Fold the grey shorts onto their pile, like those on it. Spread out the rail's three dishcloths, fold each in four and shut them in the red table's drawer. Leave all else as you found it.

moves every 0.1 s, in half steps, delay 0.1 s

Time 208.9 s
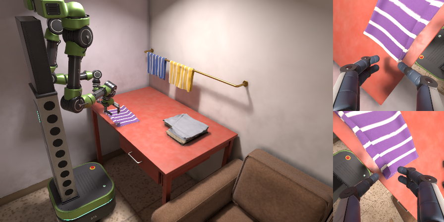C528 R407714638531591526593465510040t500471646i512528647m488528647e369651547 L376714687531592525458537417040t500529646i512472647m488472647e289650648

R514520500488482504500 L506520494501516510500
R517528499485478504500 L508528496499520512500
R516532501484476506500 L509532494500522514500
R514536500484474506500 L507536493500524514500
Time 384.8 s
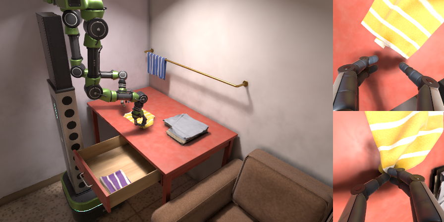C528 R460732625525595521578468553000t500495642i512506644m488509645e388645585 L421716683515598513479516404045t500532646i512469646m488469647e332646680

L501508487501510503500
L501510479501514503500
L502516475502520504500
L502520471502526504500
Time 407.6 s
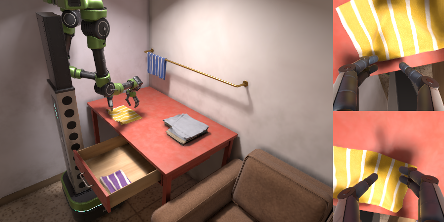C528 R436719682508600505586496449046t500468645i512531647m488531647e403646596 L394719669505600508535506407045t500532646i512469647m488469647e302640681

R480514535496542510500 L521512475491458504500
R480514532496542510500 L521512475491460504500
R482512524497534508500 L518510479493468503500
R486508517498524506500 L511508483493476503500
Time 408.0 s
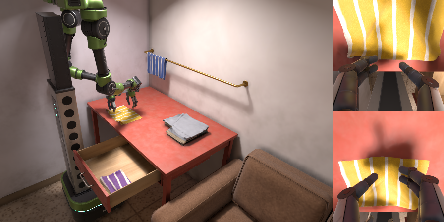C528 R432722689501600500568499427046t500468645i512531647m488531647e405645601 L398722664500600502559501420045t500532646i512469647m488469647e305641683

R492504509 L505504489
R495502504500506500500
R497500501500502500500 L499500497
hold
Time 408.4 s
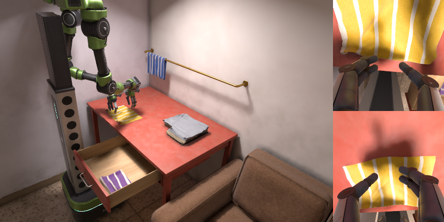C528 R431723690500600500564500423046t500468645i512531647m488531647e405645602 L399722663500600500564500423045t500532646i512469647m488469647e306641684

R499498497
hold
R498502496 L500502500
R497506498 L500506500
R495512497 L500512500
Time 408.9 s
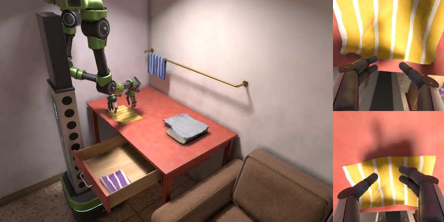C528 R431723690500600500564500423046t500468645i512531647m488531647e405645601 L399723663500600500564500423045t500532646i512469647m488469647e306641684

R494516498 L500518500500498500500
R492522497500498500500 L502522501
R492526497 L502528501
R492532497 L502532501501498498500
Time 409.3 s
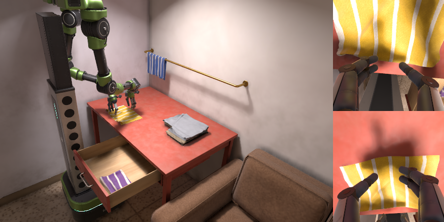C528 R430726690500600499564500423046t500468645i512531647m488531647e405645602 L399726663499600500564500423045t500532646i512469647m488469647e307641683

R494534498500498500500 L500536500
R495534497 L498534499
R497532498 L500532500500498500500
R498528499 L500528500
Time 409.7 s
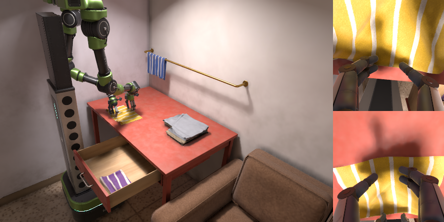C528 R429733689500600499565499424046t500468645i512531647m488531647e406645604 L400733663500600500565500424045t500532646i512469647m488469647e309642683

R498522499 L500522500
R498516499 L498516499
R499512497 L497512498
hold
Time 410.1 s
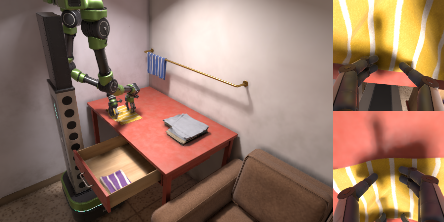C528 R429736689500600499565500424046t500468645i512531647m488531647e407645605 L400736664500600500566500424046t500532646i512469647m488469647e311643683

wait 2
L498504499t500499500i500501500
Rt500505499i500496499m500497499 Lt500495499i500504499m500503500
Rt500509498i500493499m500493499 Lt500492498i500506499m500506499
Rt500512497i500490498m500491498 Lt500491498i500507499m500507499
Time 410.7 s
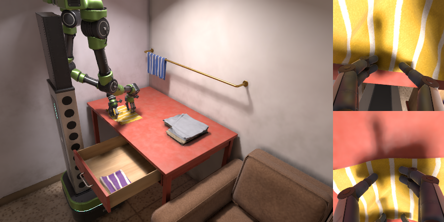C528 R429736689500600499565499424045t500468645i512530646m488530646e407645606 L400736664500600501566500424044t500531646i512470647m488469646e311643683

Rt500509498i500492499m500492499 Lt500495499
Rt500506499i500494499m500494499 Lt500496500i500505500m500504500
Rt500502501i500497501m500497501 Lt500499500i500503500
Rt500500501i500499501m500499501 Lt500498500i500503500m500503500
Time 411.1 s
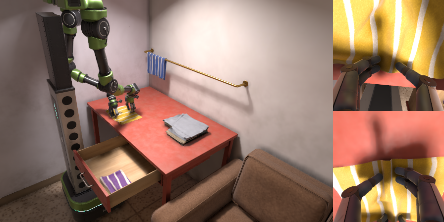C528 R429737689500600499565499424025t500480643i512521645m488522645e407645606 L400736664500600501566501424031t500523644i512475646m488475646e311643683

R498500499t500497501i500502501m500502501
Rt500495502i500503501m500503501 Lt500496500i500504500m500504500
Rt500495502
Rt500500501i500501501m500501501 Lt500492498i500507499m500507499
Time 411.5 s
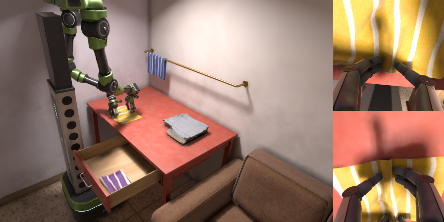C528 R429736690500600499565499424027t500478644i512521645m488522645e407645606 L400736664500600501566500424026t500521644i512478646m488478646e311643683

Rt500505499i500497500m500497500 Lt500491497i500508498m500508498
Rt500509497i500494499m500494499 Lt500495499i500505499m500505499
Ri500494499m500494499 Lt500500501i500502500m500502500
Rt500504499 Lt500503502i500499501m500499501
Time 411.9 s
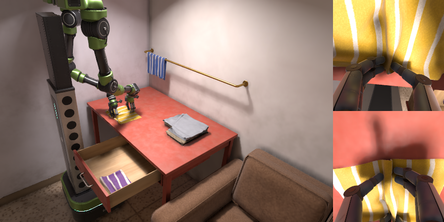C528 R429737689500600499565499424017t500484643i512517645m488518645e407645606 L400737664500600500566500424012t500513642i512484645m488484645e311643683

hold
Rt500499501 Lt500504502i500498501m500498501
Rt500503500i500498500m500497500 Lt500504502
Ri500497500 Lt500504502i500497502
Rt500508498i500494499m500493499 Lt500501501i500499501
Rt500510497i500492498m500492498 Lt500495498i500503499m500503499
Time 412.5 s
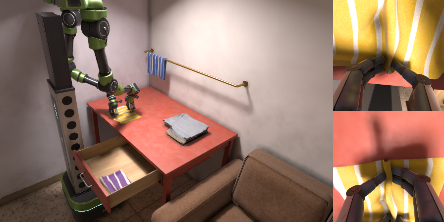C528 R429737689500600499565499424010t500487643i512514645m488514645e407645606 L400736663500600500566500424017t500517645i512483646m488483646e311643683

Rt500507498i500494499 Lt500490497i500507498m500507498
Rt500502500i500497500m500497500 Lt500491497
Rt500499501m500499500 Lt500489495i500509497m500510497
Rt500498502i500500501m500500501 Lt500492497i500508498m500508498
